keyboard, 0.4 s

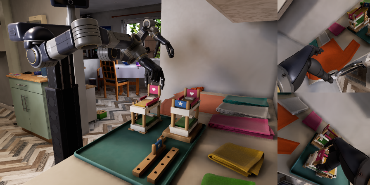R 74 189 875, 0 100 -1, 84 0 -54, 45, tips 15 6 125, 15 88 126, 7 45 62, -10 43 55, -22 42 51. L 158 63 1234, 0 100 0, -84 0 54, 96, tips 15 12 123, 21 -106 124, 4 -106 125, -13 -107 122, -28 -104 102. Base. Camera 374, 0 25 97, 100 1 0

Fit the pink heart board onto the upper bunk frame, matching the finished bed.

R> a1 f4 x16
